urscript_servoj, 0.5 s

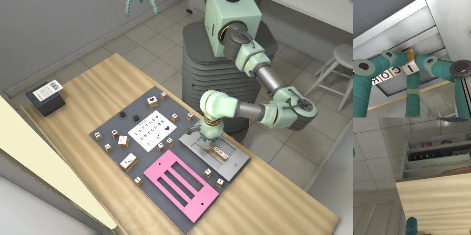R joints 111 36 -79 107 -117 136 115, 423 -158 236, 0 0 -100, 0 100 0, 142, tips 0 -82 147, 71 41 147, -71 41 147. L joints 97 111 -86 126 -131 125 -79, 208 534 63, -1 2 -100, 64 -77 -3, 15, tips 0 14 146, 15 -7 146, -15 -7 146. Torso joints 258. Base. Camera 383 967 882, -6 -57 -82, -99 13 -1
servoj([1.9377, 0.6271, -1.3719, 1.8604, -2.0453, 2.3774, 2.0035]) # right
rq_move(0) # right
set_thumb([0.000, -0.082, 0.147]) # right
set_index([0.071, 0.041, 0.147]) # right
set_middle([-0.071, 0.041, 0.147]) # right
servoj([1.6907, 1.9437, -1.5077, 2.1986, -2.2921, 2.1831, -1.3868]) # left
rq_move(227) # left
set_thumb([0.000, 0.014, 0.146]) # left
set_index([0.015, -0.007, 0.146]) # left
set_middle([-0.015, -0.007, 0.146]) # left
set_torso([0.258])
set_base([0.000, 0.000, 0.0000])

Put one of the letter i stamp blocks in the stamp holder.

servoj([1.6939, 1.9518, -1.5409, 2.1994, -2.2890, 2.1451, -1.3716]) # left
rq_move(254) # left
set_thumb([0.000, 0.013, 0.145]) # left
set_index([0.009, -0.004, 0.143]) # left
set_middle([-0.008, -0.005, 0.144]) # left
